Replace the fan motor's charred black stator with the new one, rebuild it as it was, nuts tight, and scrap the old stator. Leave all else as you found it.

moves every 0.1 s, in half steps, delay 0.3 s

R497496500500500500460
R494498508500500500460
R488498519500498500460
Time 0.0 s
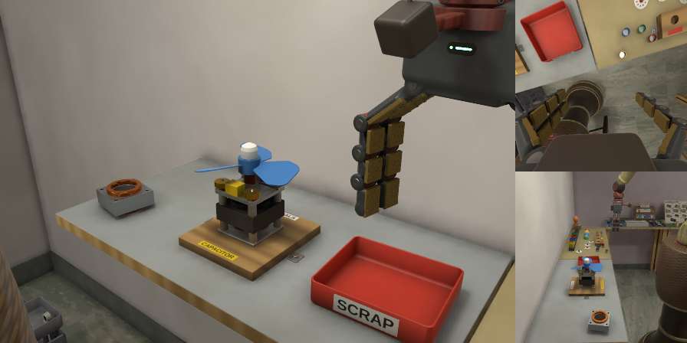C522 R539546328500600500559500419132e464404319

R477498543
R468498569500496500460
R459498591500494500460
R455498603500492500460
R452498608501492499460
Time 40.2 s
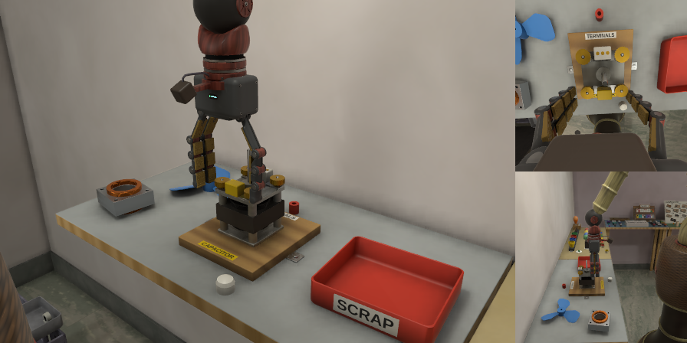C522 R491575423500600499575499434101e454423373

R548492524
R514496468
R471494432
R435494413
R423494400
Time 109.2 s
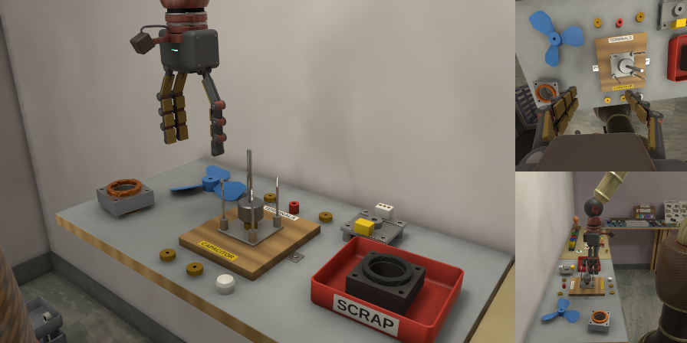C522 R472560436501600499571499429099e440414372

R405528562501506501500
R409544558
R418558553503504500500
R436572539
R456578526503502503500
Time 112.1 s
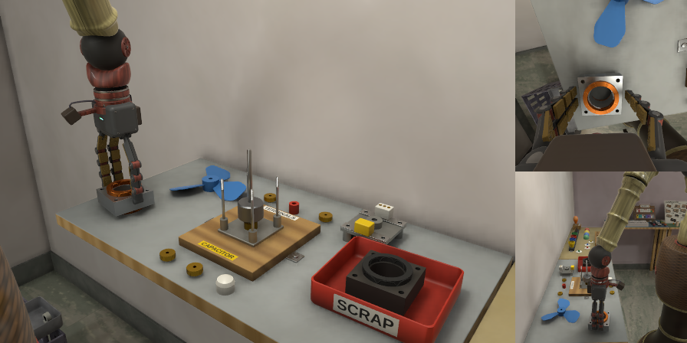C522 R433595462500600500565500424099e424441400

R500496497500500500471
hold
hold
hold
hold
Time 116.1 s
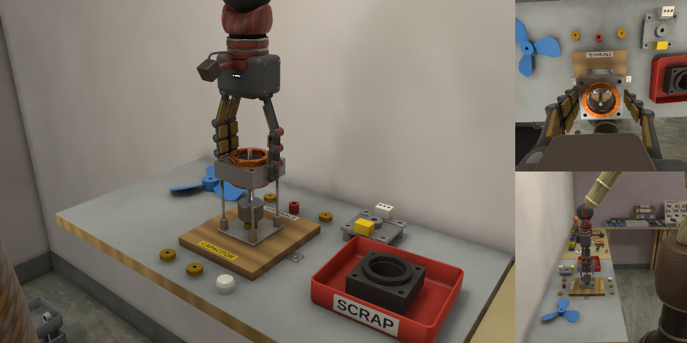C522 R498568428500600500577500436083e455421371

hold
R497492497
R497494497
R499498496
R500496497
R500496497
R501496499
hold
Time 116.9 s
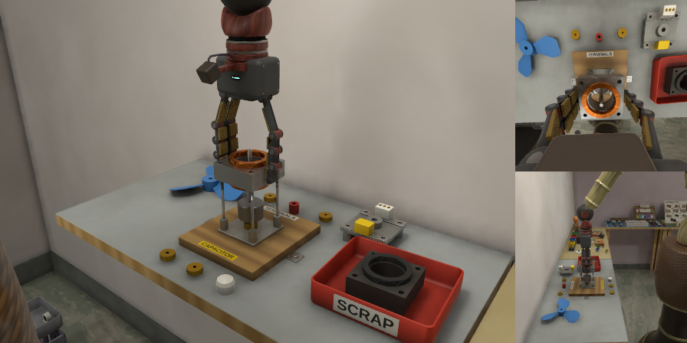C522 R497569428500600500577500436083e455421372

R500492497
hold
hold
hold
R499498499
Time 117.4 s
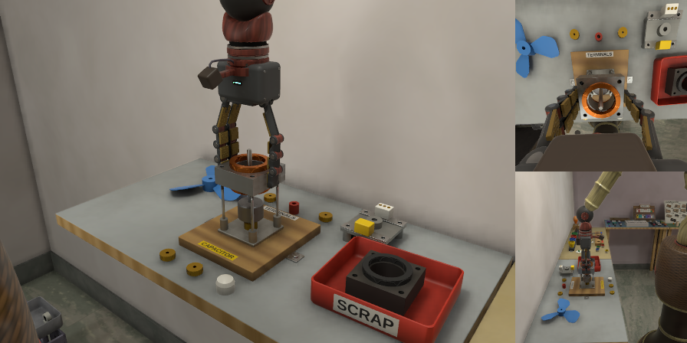C522 R498571428500600500577500436083e456422372

R499508499
R499520499
R500524497
R499528496
R499528496
R499528496
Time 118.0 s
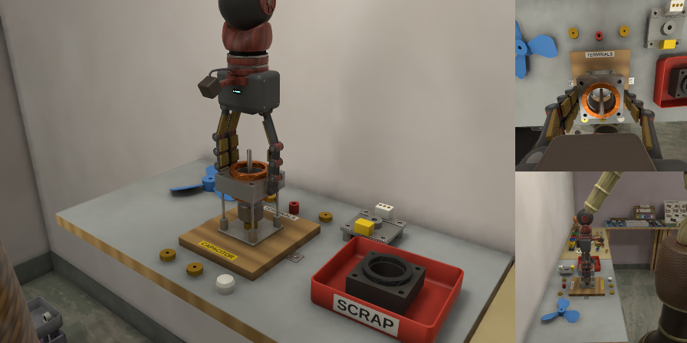C522 R497575429500600500577500436083e457424374

R499526496
R500518497
R500512497
R499504499
R497500497
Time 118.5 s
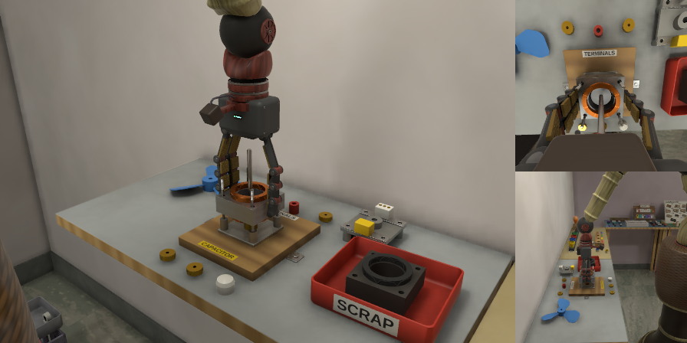C522 R497585428500600500577500436083e460431378

R499496499
R500492497
hold
hold
R500500497500500500514
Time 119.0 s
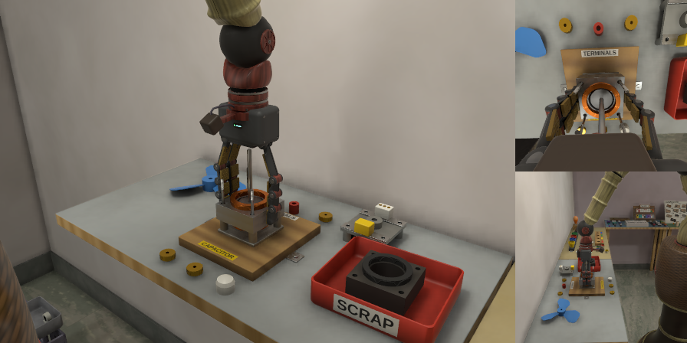C522 R497588429500600500577500436083e460433379

hold
hold
hold
hold
hold
hold
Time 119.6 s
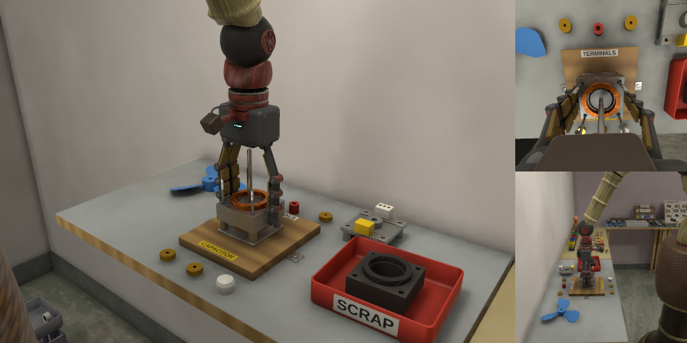C522 R498588429500600500577500436083e461434379

hold
hold
hold
hold
hold
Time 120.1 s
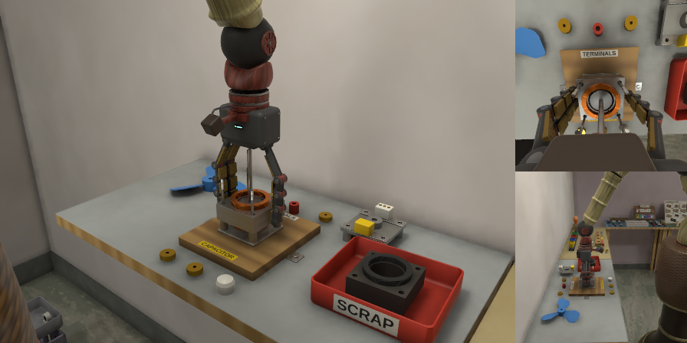C522 R498589429500600500577500436098e461434379

R497486497
R497470497
R500444497
R500422497
R503400497
R506392497
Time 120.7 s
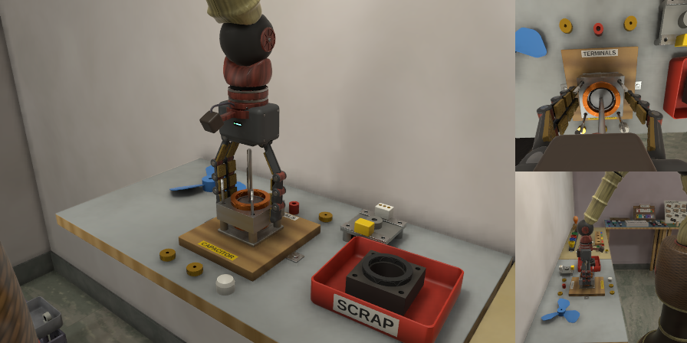C522 R497586429500600500577500436098e460432378

R520392498
R538398498
R564422496
R585448496
R599484496
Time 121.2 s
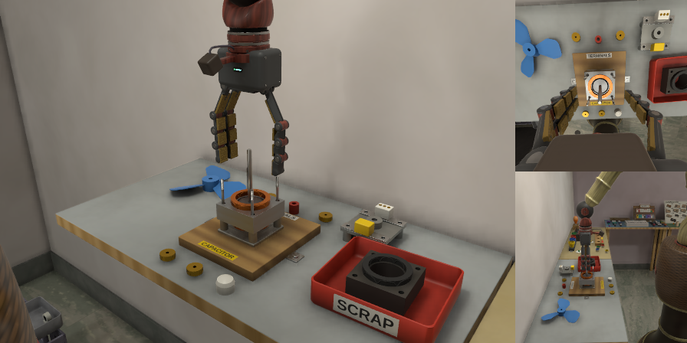C522 R499563428500600500577500436098e454419370

R605508497
R604530495
R601540495
R595550495
R589558495
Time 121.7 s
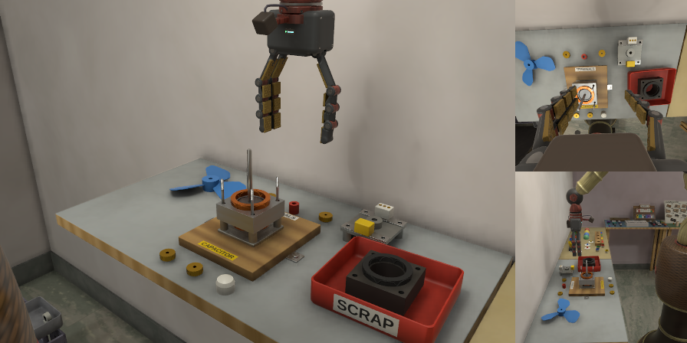C522 R520553428499600500577500436098e463420368

R580572495501502499500
R570580496
R551584497
R533578497
R514558498
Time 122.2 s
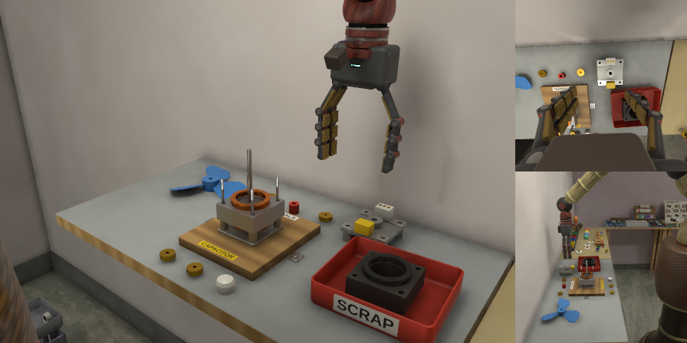C522 R543567428499600499576501435098e479436372

R504536496
R500514497
hold
hold
hold
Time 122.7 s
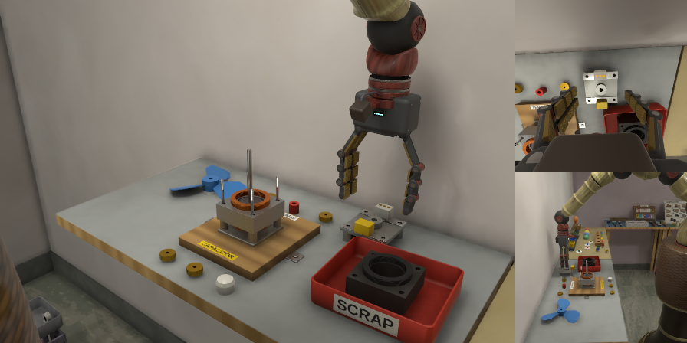C522 R552584428499600500576501435098e487450375

hold
R499510499
R499524499
R497542497
R499546499
R497540497501500499500
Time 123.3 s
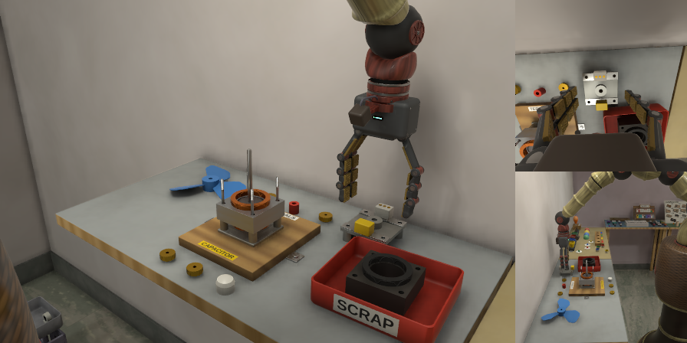C522 R552586428500600500576500435098e487451375

R499526496
R499510496
hold
hold
R499498499500500500472
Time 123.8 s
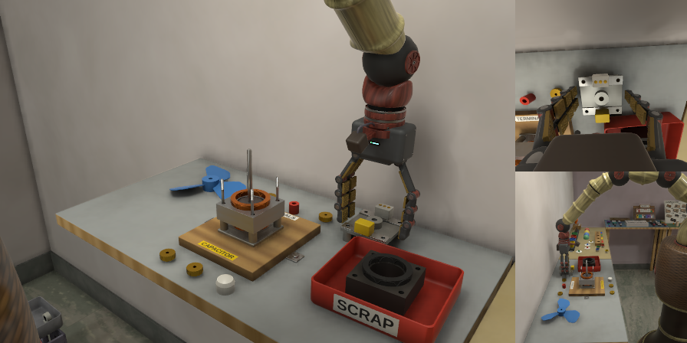C522 R551596428500600500576500435098e489458376

hold
hold
hold
hold
R499496496
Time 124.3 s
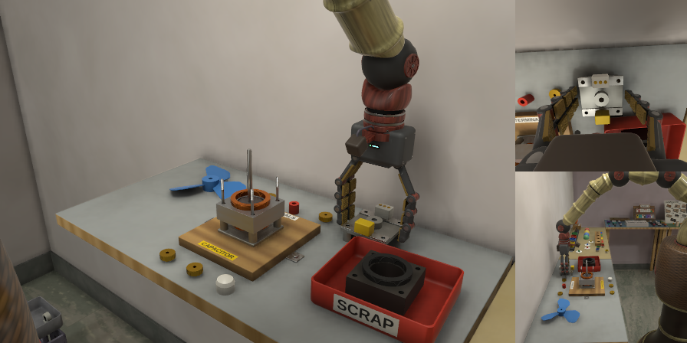C522 R551597428500600500576500435098e489459377

hold
hold
hold
hold
hold
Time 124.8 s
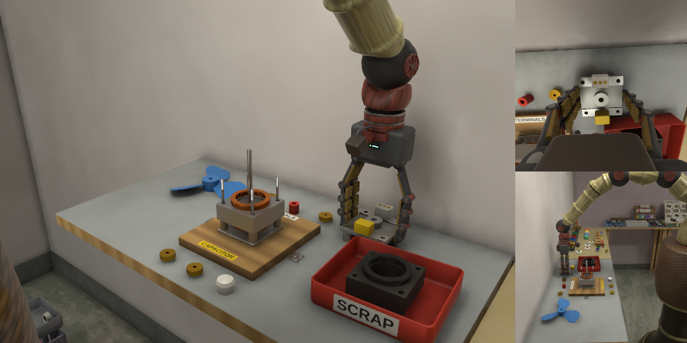C522 R551597428500600500576500435083e489459377

hold
R500488497
R499476499
R499456499
R493438498
R487414498
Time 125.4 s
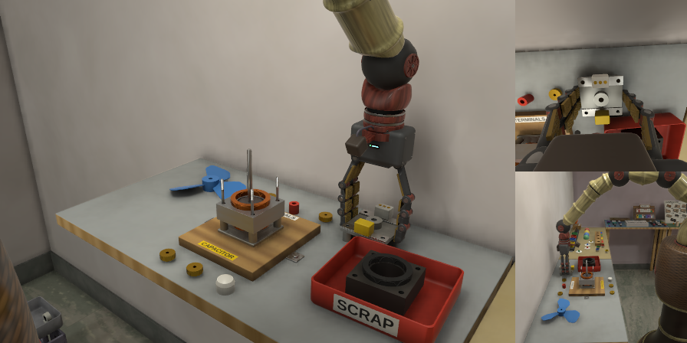C522 R551597428500600500576500435083e489458376

R476402497
R465394500
R450398499
R438404500
R426412499
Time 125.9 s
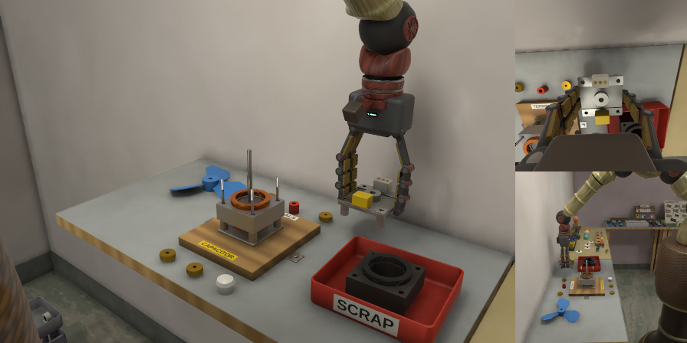C522 R549581428501600501576500435083e484446374

R414424500
R405434500
R400444499
R398450501
R397464499
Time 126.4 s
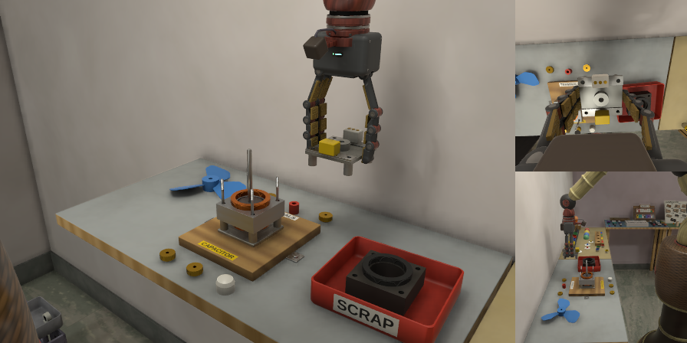C522 R533559428501600501576500435083e471426369

R398478498
R414500497
R432518499
R459534499
R479538498
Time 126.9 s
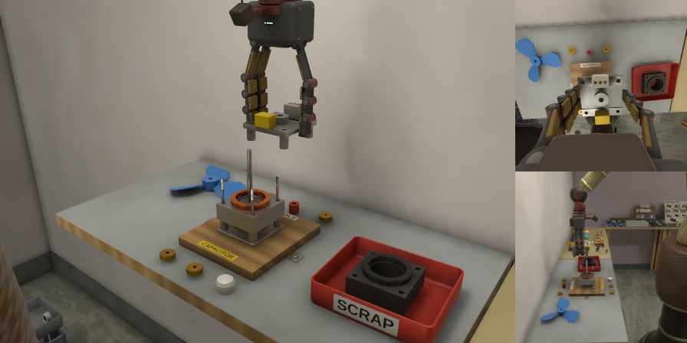C522 R507549428501600500576500435083e454414365

R493530498
R496520496
hold
hold
R500494497
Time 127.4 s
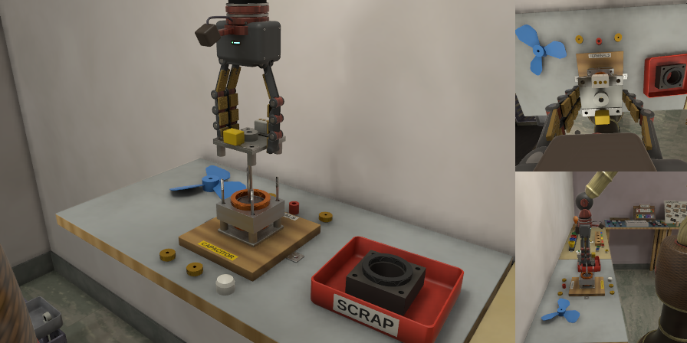C522 R498557429500600500576500435083e452415367

hold
hold
hold
hold
R500498497
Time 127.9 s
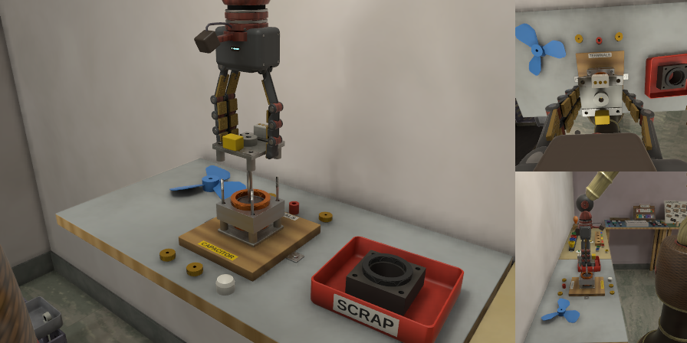C522 R497559428500600500576500435083e452416368

R500502497
R500506497
R499506499
R497506497
R497506497
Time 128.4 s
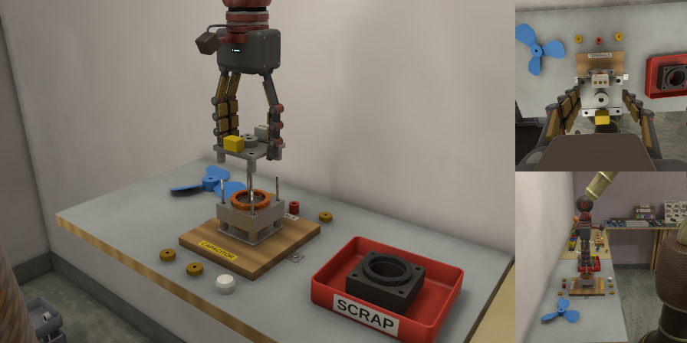C522 R498559429500600500576500435083e453416368

R499508496
R500506497
R500506497
R500506497
R499508496
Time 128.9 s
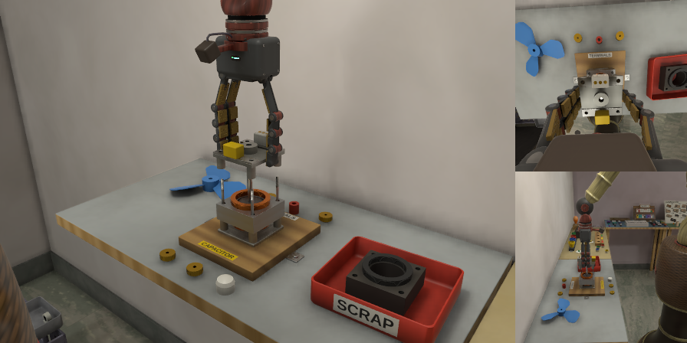C522 R497562429500600500576500435083e453418369

R499506496
R499506496
R500506497
R500506497
R499506499
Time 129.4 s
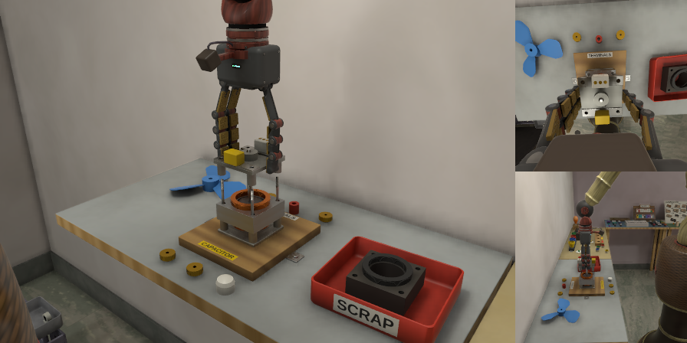C522 R497565429500600500576500435083e454419370

R497506497
R499506496
R500504497
R500500497
hold
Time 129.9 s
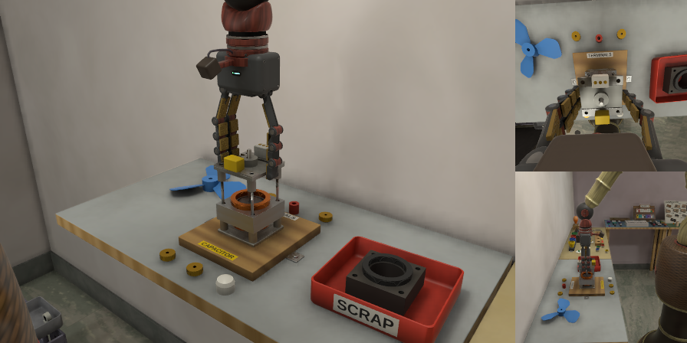C522 R497568429500600500576500435083e455421371

hold
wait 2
R500502497
R500508497
R499514496
R499514499
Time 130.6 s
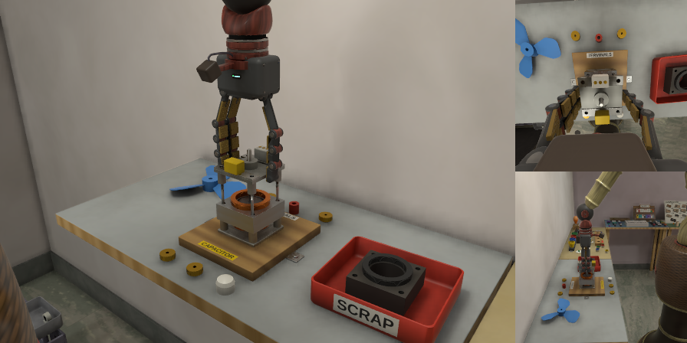C522 R497569429500600500576500435083e455421372

R499514499
R500514497
R500514497
R500514497
R500512497
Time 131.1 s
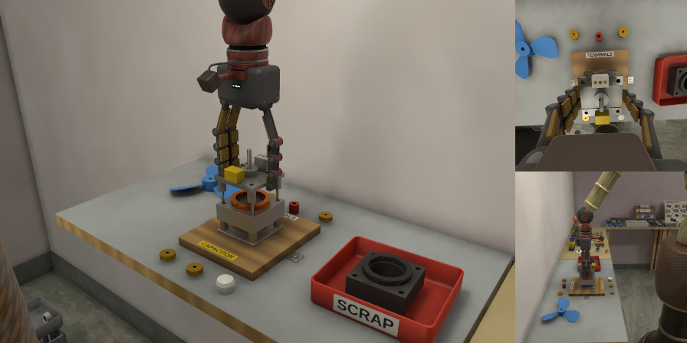C522 R497573429500600500576500435083e456424373

R499512496
R499510496
R497508497
hold
hold
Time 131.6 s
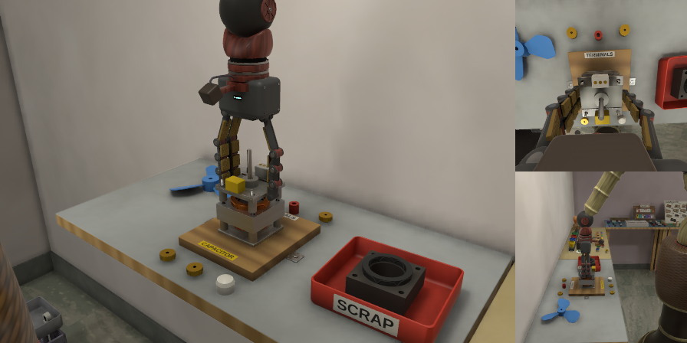C522 R498577429500600500576500435083e458426375

R499500496500500500513
R499498496
hold
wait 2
R500496497
hold
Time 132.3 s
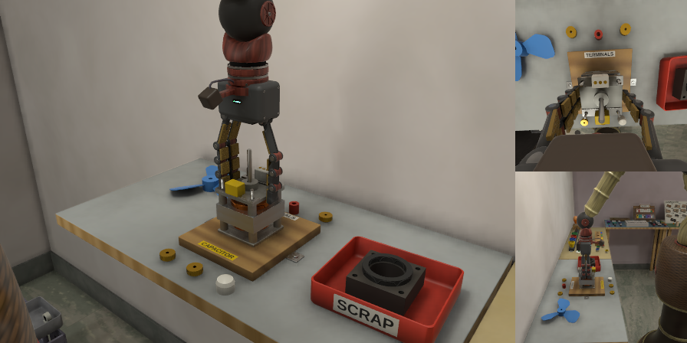C522 R498578429500600500576500435083e458427376

hold
hold
R500484497
R499470499
R501446501500496500500
R501428507500490500460
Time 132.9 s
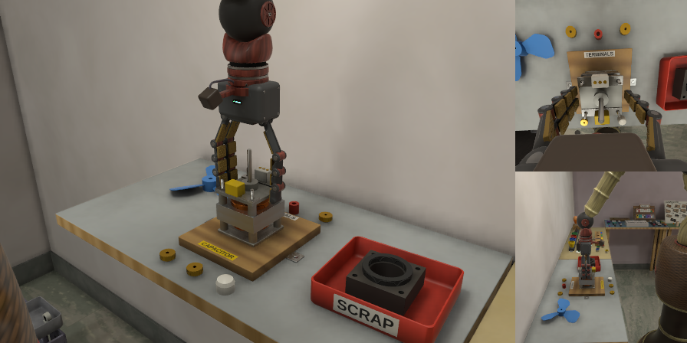C522 R498578429500600500576500435096e458427376

R506412522500478500460
R509416537500466500460
R516446556500448500500
R518482567500436500460
R519520575499428501460
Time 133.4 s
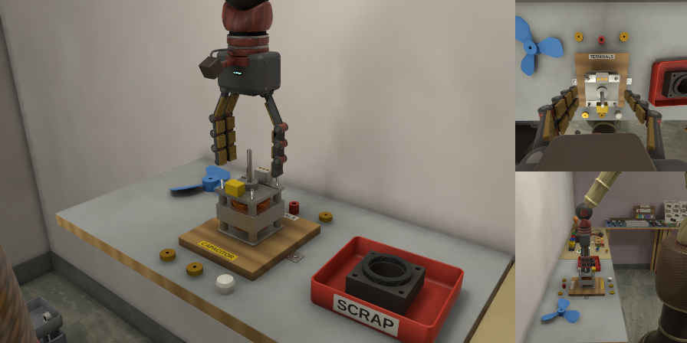C522 R498565430500600500580500441096e454420372

R519538577500426500460
R520556576500426500463
R518564573503428500500
R517574566503434500500
R515580559503442500500
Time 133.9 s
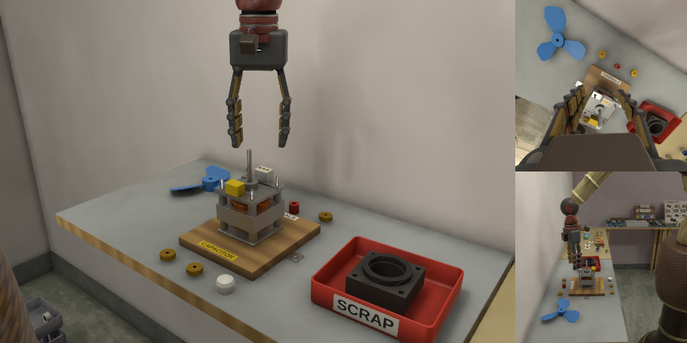C522 R502563448500600499600500491063e457427380

R511582544501456499500
R507576529504470499500
R502558511504484499500
R500536500
R499514499
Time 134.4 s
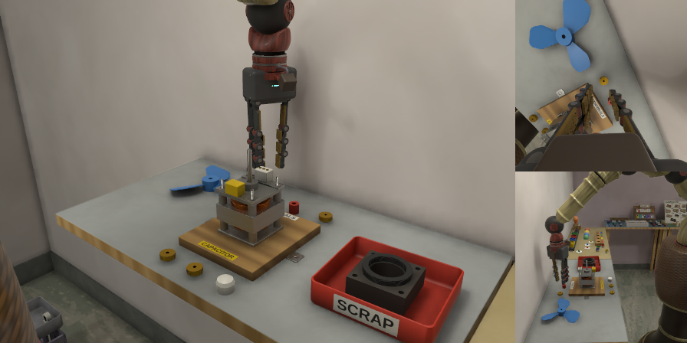C522 R506582464499600499590501543035e462447394

R497502497501500499500
hold
hold
hold
R500504497
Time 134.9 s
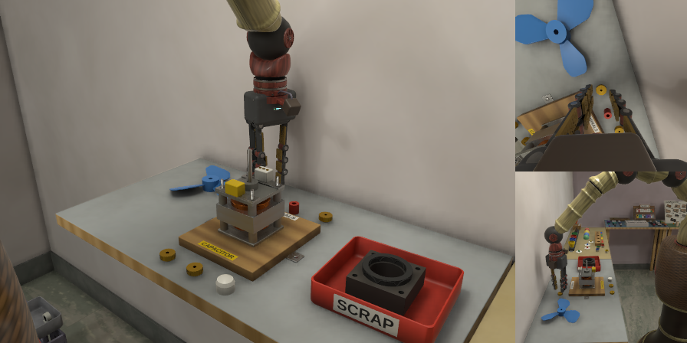C522 R507591466500600500587500550035e464454397

R499512499
R499522499
R499524499
R500524497
R500516497
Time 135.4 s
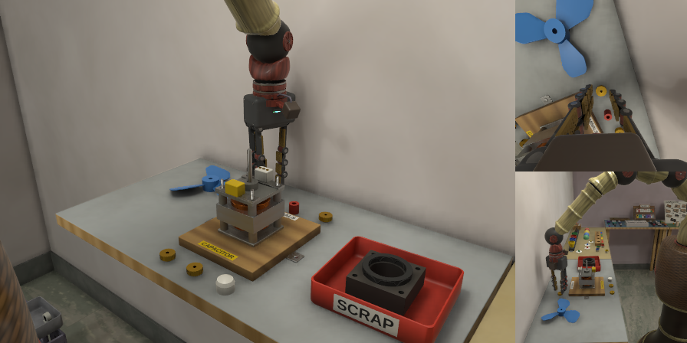C522 R507593466500600500587500550035e464455397

R500506497
hold
hold
R497496497500500500482
hold
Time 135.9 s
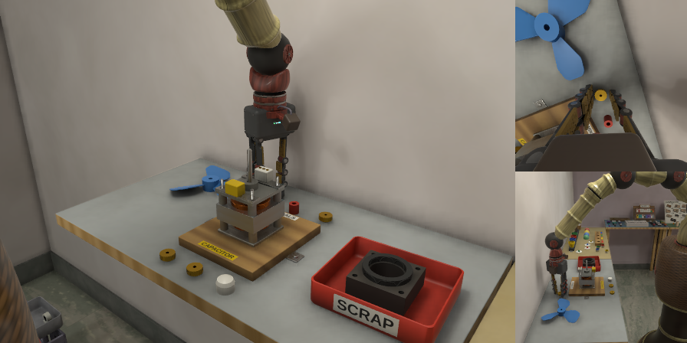C522 R507598467500600500587500550035e465459399

hold
R500496497
hold
hold
hold
hold
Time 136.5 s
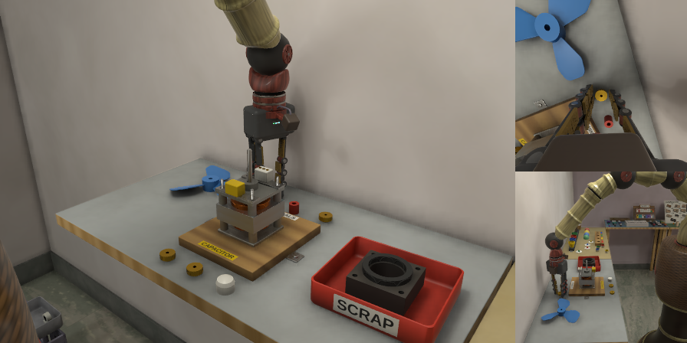C522 R507598467500600500587500550030e464459399

hold
R500496497500500500492
hold
hold
hold
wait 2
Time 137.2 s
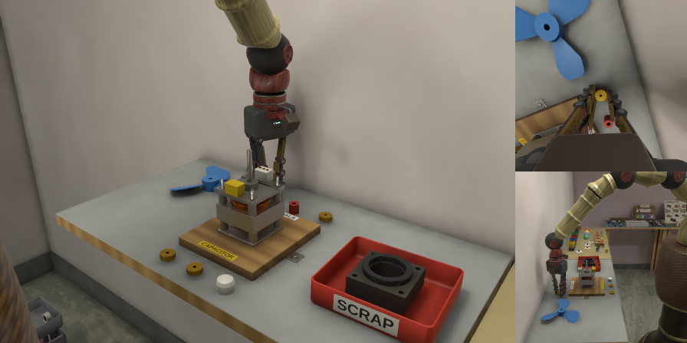C522 R507598467500600500587500550022e465459399

hold
R499484496
R499468496
R499438496
R496414493
R494394484
